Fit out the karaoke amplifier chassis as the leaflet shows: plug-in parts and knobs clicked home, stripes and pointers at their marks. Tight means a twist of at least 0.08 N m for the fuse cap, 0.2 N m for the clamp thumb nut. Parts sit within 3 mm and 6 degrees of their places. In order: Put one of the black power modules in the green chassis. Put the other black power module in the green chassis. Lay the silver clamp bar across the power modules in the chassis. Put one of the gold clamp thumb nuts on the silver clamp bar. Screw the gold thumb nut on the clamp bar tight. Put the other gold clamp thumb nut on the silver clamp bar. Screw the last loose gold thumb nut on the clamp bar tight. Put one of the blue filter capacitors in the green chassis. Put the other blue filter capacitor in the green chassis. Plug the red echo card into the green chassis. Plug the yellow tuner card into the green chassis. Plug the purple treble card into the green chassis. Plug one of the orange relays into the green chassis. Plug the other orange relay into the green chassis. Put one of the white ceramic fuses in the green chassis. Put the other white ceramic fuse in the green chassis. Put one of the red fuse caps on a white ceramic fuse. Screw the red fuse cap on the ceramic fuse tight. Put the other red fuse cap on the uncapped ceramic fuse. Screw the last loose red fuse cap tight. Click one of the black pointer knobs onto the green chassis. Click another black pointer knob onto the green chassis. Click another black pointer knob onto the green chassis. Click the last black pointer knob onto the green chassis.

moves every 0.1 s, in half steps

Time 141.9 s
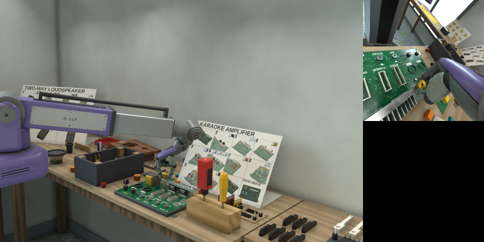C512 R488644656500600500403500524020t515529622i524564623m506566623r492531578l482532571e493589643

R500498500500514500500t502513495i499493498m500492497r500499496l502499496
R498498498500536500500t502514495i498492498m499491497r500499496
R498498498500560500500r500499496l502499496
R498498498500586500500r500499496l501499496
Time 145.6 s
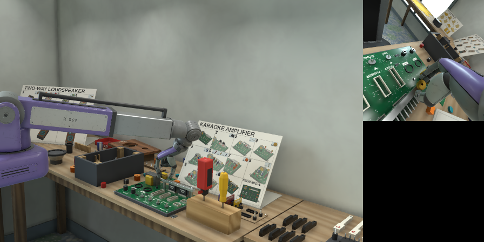C512 R488644656500600500406500534031t514525622i523570623m506570623r491532578l482532570e491589639

R500498500498460502500l500500501
hold
hold
hold
Rt501503500i500497500m501496500
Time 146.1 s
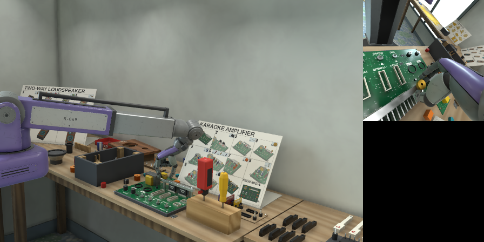C512 R488644656500600500403500523030t515525622i523570623m506570623r491532578l482532570e493589644

Rt501504500i500496500m501494500
Rt500504500i500496500m500494500
Rt500504500i500496500m500494500
R498500498500502500500i500496500m500499500
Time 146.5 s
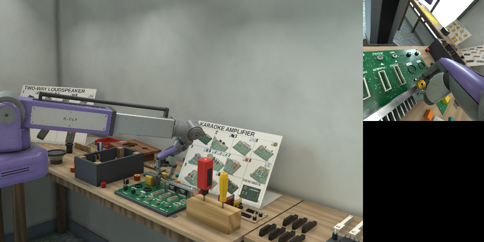C512 R488644656500600500403500523021t515529622i523565623m507565624r491532578l482532570e493589644

Rt500499500i500496499
R500500498500506500500i500495499
R500498498500514500500t500504499i500499500m500496499
R500498498500536500500t501510498i499496500m499493498r500499497l501500499
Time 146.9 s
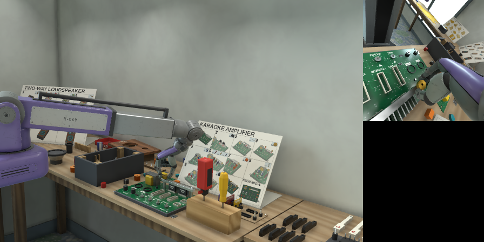C512 R488644656500600499405500530020t515529622i524563623m507565624r491532578l482532570e493589643

R500498498500560500500t501515496i499493499m499490497r500499496l502499496
R500498498502584498500t502515495i499492498m499490496
R498498500502600498500r500499496l502499496
R498498498502610500500r500499496l501499496
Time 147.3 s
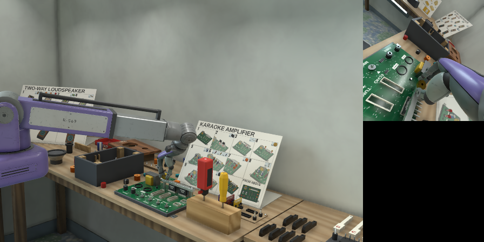C512 R487644656500600499438500579017t515530622i524562623m506563623r491530574l483531565e486589631

R500498500500612500500r500499496l501499496
R500498498500612498500r500499496l501499496
R498498498500610498500r500499496l501500497
R498498498502610498500r500499496l501500497
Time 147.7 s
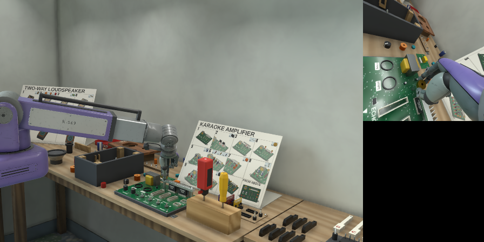C512 R488644656499600500511501599017t515531621i524562623m506563623r491529570l484530560e468588621

R498498500500610498500t501513496r500499496
R498498500500612498500r500500496l500501498
R498500500500608498500r500500496
R498498500500590496500
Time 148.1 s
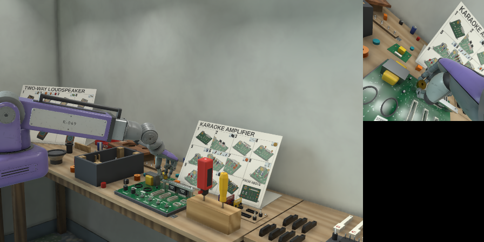C512 R488644656498600501576501565017t514531622i524562623m506563623r492529566l483531557e449588624

R500498500498568496500r500500496
R500498500498538498500
hold
R500498498500502498500t502512496i498494498m500493497
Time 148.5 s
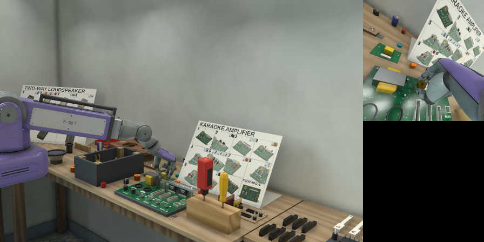C512 R488644656500600500589500545017t514530622i524562623m506563623r492529565l483531556e443588629

Rt502509497i498496499m500494498
hold
Ri499495499
Rt501505499i500497500m500497499r500500499l500500501
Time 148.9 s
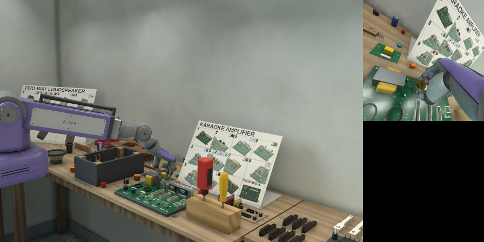C512 R488644656500600500589500545018t515530622i524563623m506563623r492529565l483531556e443588629

Rt499500500i500499500m500499500r500500501l501500500
R498498500500496500500i500501500m500501500r499500500l501500500
R498498500500492500500t500499500r500500499l501500500
R500500500500478500500i500501500m500501500r500500499l499500500
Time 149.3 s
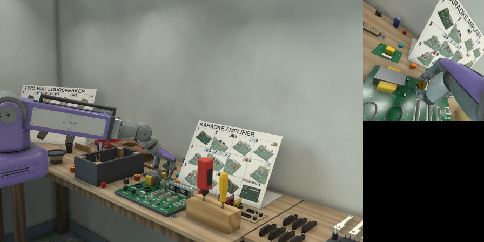C512 R487644656500600500588500548021t514529622i524564623m506565624r492529565l483531556e443588629

R500500498500456500500t500499500i500502500l500500501
R500500498500430502500t500495499i500504499m500504499
R500498498500408502500
R500498498502394500500t500497500m500504500r500500502l500500502
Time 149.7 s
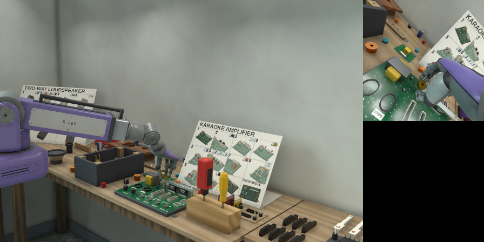C512 R487644656500600499552501585029t514524621i524567622m506569623r492529565l483531557e451588623

R502498498502388500500i500502500m500502500r500500505l500499505
R502498498502388502500t501501501i500502501r500502509l499501507
R500498500500388502500l500501510
R500498498500386502500m501500500r499502507l500501508
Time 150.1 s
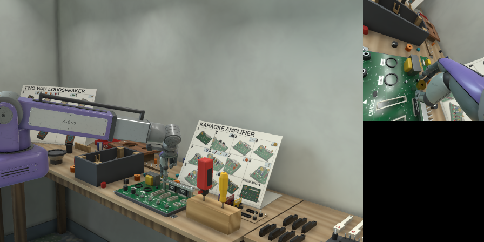C512 R487644656501600500477501597030t515525622i524570623m506570623r492530574l482531566e471588622

R500500498500386502500l500501506
R500500498500386504500
R500500500500388504500l500501502
R502498500498398502500
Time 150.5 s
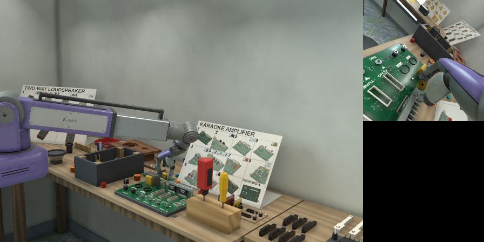C512 R487644656500600501415500553030t515525622i524570623m507570623r491531578l482532569e488589633

R500498500498416502500
R500498500498446502500l500500501
R500498498498474502500
hold
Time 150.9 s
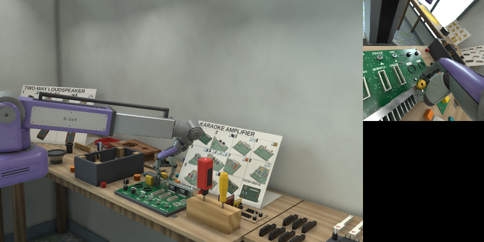C512 R488644656500600500403500523030t515525622i524570623m507570623r491531578l482532570e493589643

R498498498
hold
Rt500502500i500497500m500498500
Rt500505500i500493500m500495500
Rt500505500m500495500
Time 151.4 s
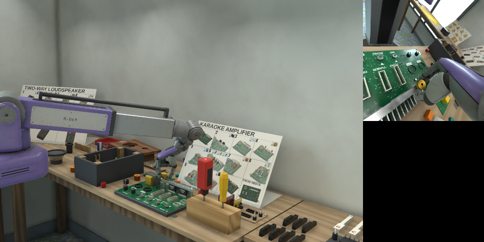C512 R488644656500600500403500523023t515528622i524565623m507567623r491531578l482532570e493589644

Rt500505500i500493499m500495500
Rt500500499i500494499m500495500
R498500500500502500500t500501500i500499500m500499500
R500500500500504500500t500508498i499497500m499497499r500500498l501500500
R500498498500506500500t501514496i498495499m499495497r501499496l501500497
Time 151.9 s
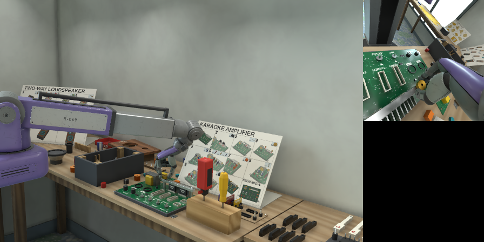C512 R487644656499600500403500524020t515528622i524562623m507564623r491531578l482532570e493589644

R500498498500512500500t502517494i498493498m499493496l502499496
R500498500500536498500i499492498r500499496
R498498500500562498500i499491498m500491497r500499496l501499496
R498498498502586500500t501515495r500499496l501499496
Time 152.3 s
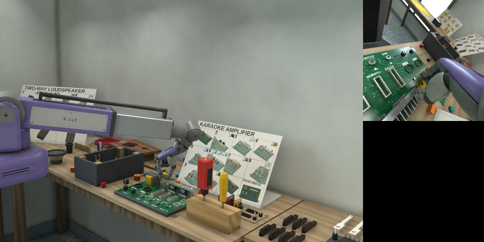C512 R488644656500600499411500546017t515531622i524562623m506564622r492530574l483531565e491589638

R498498500502600500500m500492498r500499496l501500496
R498498498502608500500r500499496l501500496
R498498500500610498500r500499496
R500498500500612498500i498493498r500499496l500500497
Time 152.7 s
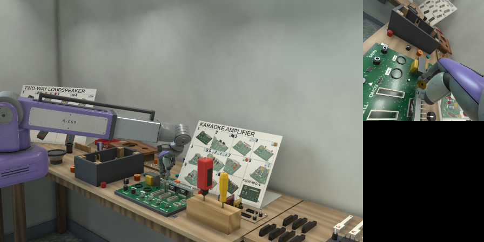C512 R487644656499600499464500593017t514530622i524561623m506563623r492529569l484530560e478589624

R500498500500612498500t503516495r500499496
R498500498502610498500
R498500498500608498500r500500497l500501499
R498498500500610498500
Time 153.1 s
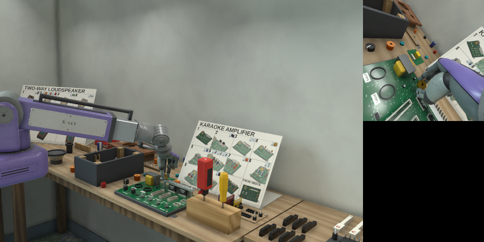C512 R487644656499600500539501592017t515531622i524562623m506564623r492528566l483531557e458588621

R500500500498608498500
R498500500500590498500
R500498500500568496500i499491498r500501498
R500498500498538496500
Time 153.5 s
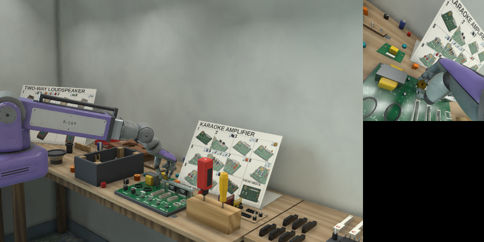C512 R487644656499600501586500551017t515531622i524562623m506564623r492528565l483531556e444588628

R500498500498516498500
Rt502513495i498493498m500493497
Rt503511497i498495499m500494498
hold
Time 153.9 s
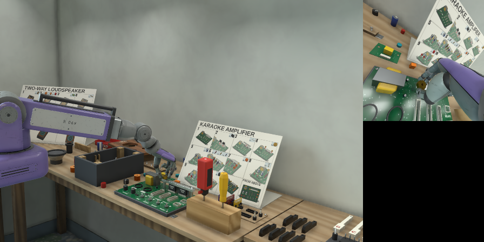C512 R488644656500600501589500545018t514530622i524562623m506564623r492529564l483531556e443588629

Rt501506499i500497500m500497499
Rt499500500i501499500m500500499r500500501
R498500498500496500500i501500500m500501500r500500501
R498500498500494500500t500500499i500501500r500500499
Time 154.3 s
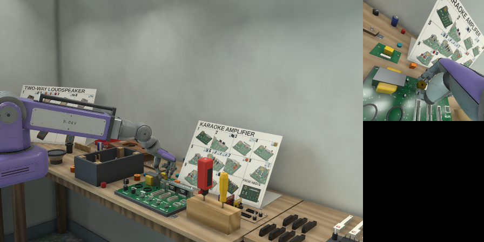C512 R488644656500600500589500546020t514529622i525562623m506565623r492529565l483531557e443588629

R500498498500478500500t500499499i500501500m500501500r500500499
R500498500500456500500t500499500i499501500m500501500
R500500498500430500500t500495500i500506500m500505500r500500501
R500500498500408500500i499507500r500500503l499501504
